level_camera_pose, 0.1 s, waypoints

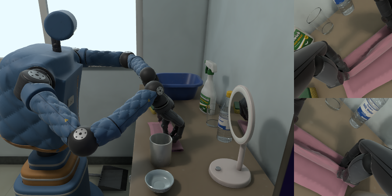R 93 500 813, -18 98 -1, 98 18 7, 0, tips 15 35 123, 24 50 125, 6 50 126, -13 48 121. L 76 499 971, -17 99 -2, -98 -17 -6, 0, tips 17 -34 123, 24 -48 124, 6 -48 125, -13 -47 121. Camera 536, 0 38 93, 100 0 0
R523625453482598499598518507000t500500500i500500500m500500500r500500500 L519625493483599498402483494000t500500500i500500500m500500500r500500500

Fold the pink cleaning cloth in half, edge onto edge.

R524625453483598498598517507000t507539480i498478488m500486492r500501499 L520625493483598499402483492000t506464482i498523487m500512493r499500500
